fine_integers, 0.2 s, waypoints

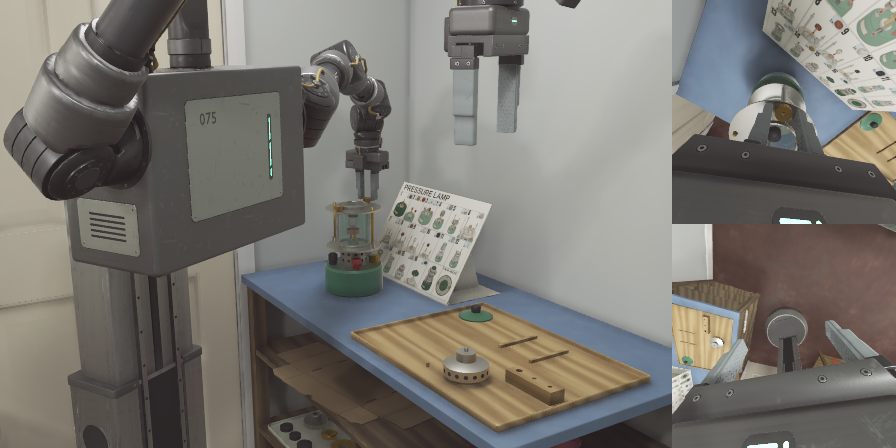R 555 -103 554, 0 0 -100, 0 -100 0, 110. L -135 866 248, 0 1 -100, 100 -8 0, 31. Base. Camera 832 -853 639, -51 83 -23, 85 52 -2
55527,-10264,55435,-31400,22,29,11000,-13519,86612,24814,-23063,-21249,-126,3117,0,0,0

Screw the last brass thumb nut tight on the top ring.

55522,-10246,55436,-31400,23,27,11000,-13588,86575,24822,-17271,-26145,-78,3117,-1,0,3
